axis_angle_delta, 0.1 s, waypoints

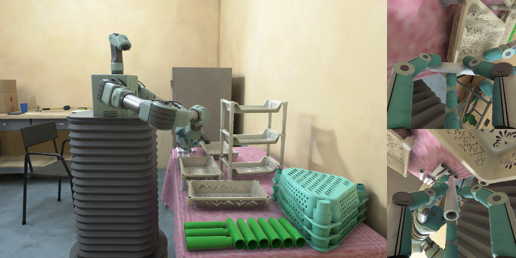R 406 -63 137, -17 67 -72, -95 -31 -7, 35, tips 0 -26 146, 22 13 146, -22 13 146. L 391 -17 100, 23 -65 -72, 68 -42 60, 31, tips 0 29 147, 27 -12 147, -10 -6 145. Base. Camera 410 -1449 459, 1 98 -17, 100 -1 1

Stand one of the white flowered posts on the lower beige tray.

right position: 0.0 0.0 0.0; gripper: 2.7; thumb: 0.0 0.4 0.0; index: -0.3 -0.2 0.0; middle: 0.4 -0.2 0.0
left position: 0.0 0.0 0.0; gripper: 1.6; thumb: 0.0 -0.1 0.0; index: -0.4 -0.2 0.0; middle: 1.0 0.6 -0.5
base: 0.0 0.0 0.0
